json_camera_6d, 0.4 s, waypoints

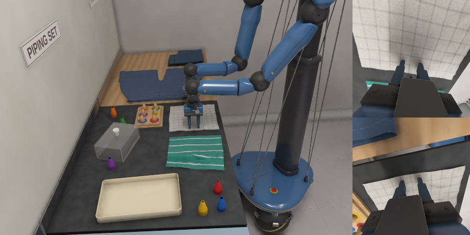R 92 -70 1750, 7 85 53, 100 -5 -5, 34. L 94 42 1573, 7 84 54, 100 -4 -5, 35. Base. Camera 1692, -6 -85 -53
{"right": {"position": [0.092, -0.070, 1.750], "rotation": [0.016, -0.531, 0.847, 0.997, -0.051, -0.051], "gripper": 0.034}, "left": {"position": [0.094, 0.042, 1.573], "rotation": [0.019, -0.539, 0.842, 0.998, -0.045, -0.052], "gripper": 0.035}, "base": [0.000, 0.000, 0.000]}

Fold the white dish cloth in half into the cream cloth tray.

{"right": {"position": [0.092, -0.065, 1.753], "rotation": [0.016, -0.531, 0.847, 0.997, -0.052, -0.051], "gripper": 0.034}, "left": {"position": [0.093, 0.046, 1.576], "rotation": [0.020, -0.539, 0.842, 0.998, -0.045, -0.052], "gripper": 0.035}, "base": [0.000, 0.000, 0.000]}
